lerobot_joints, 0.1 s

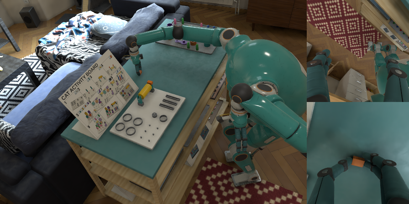R joints 101 63 -54 63 81 -98 112, 648 -345 818, 1 -2 -100, -2 -100 2, 24, tips 0 -22 146, 12 19 147, -12 20 147. L joints 136 132 -62 136 -48 114 -47, 241 378 1007, 0 0 -100, 0 -100 0, 126, tips 0 75 145, 12 -74 147, -12 -74 147. Torso joints 331. Base. Camera 495 1008 1923, 5 -69 -72, -99 8 -14
{"right_j1.pos": 101.2, "right_j2.pos": 63.1, "right_j3.pos": -53.9, "right_j4.pos": 62.9, "right_j5.pos": 80.9, "right_j6.pos": -98.4, "right_j7.pos": 112.4, "right_grip.pos": 19, "right_thumb_x.pos": 0.0, "right_thumb_y.pos": -21.8, "right_thumb_z.pos": 145.7, "right_index_x.pos": 11.5, "right_index_y.pos": 18.9, "right_index_z.pos": 147.0, "right_middle_x.pos": -11.5, "right_middle_y.pos": 20.2, "right_middle_z.pos": 147.4, "left_j1.pos": 136.0, "left_j2.pos": 131.8, "left_j3.pos": -61.8, "left_j4.pos": 135.8, "left_j5.pos": -47.9, "left_j6.pos": 114.0, "left_j7.pos": -46.5, "left_grip.pos": 100, "left_thumb_x.pos": 0.0, "left_thumb_y.pos": 75.1, "left_thumb_z.pos": 145.4, "left_index_x.pos": 11.5, "left_index_y.pos": -74.0, "left_index_z.pos": 146.6, "left_middle_x.pos": -11.5, "left_middle_y.pos": -74.0, "left_middle_z.pos": 146.6, "t1.pos": 331.0, "forward.pos": 0.0, "left.pos": 0.0, "turn_left.pos": 0.0}

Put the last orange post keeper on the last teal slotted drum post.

{"right_j1.pos": 101.3, "right_j2.pos": 63.0, "right_j3.pos": -53.9, "right_j4.pos": 62.7, "right_j5.pos": 80.9, "right_j6.pos": -98.4, "right_j7.pos": 112.3, "right_grip.pos": 17, "right_thumb_x.pos": 0.0, "right_thumb_y.pos": -22.8, "right_thumb_z.pos": 145.7, "right_index_x.pos": 11.5, "right_index_y.pos": 12.9, "right_index_z.pos": 147.0, "right_middle_x.pos": -11.5, "right_middle_y.pos": 19.3, "right_middle_z.pos": 146.9, "left_j1.pos": 136.0, "left_j2.pos": 131.8, "left_j3.pos": -61.8, "left_j4.pos": 135.8, "left_j5.pos": -47.9, "left_j6.pos": 114.0, "left_j7.pos": -46.5, "left_grip.pos": 100, "left_thumb_x.pos": 0.0, "left_thumb_y.pos": 75.1, "left_thumb_z.pos": 145.4, "left_index_x.pos": 11.5, "left_index_y.pos": -74.0, "left_index_z.pos": 146.6, "left_middle_x.pos": -11.5, "left_middle_y.pos": -74.0, "left_middle_z.pos": 146.6, "t1.pos": 331.0, "forward.pos": 0.0, "left.pos": 0.0, "turn_left.pos": 0.0}
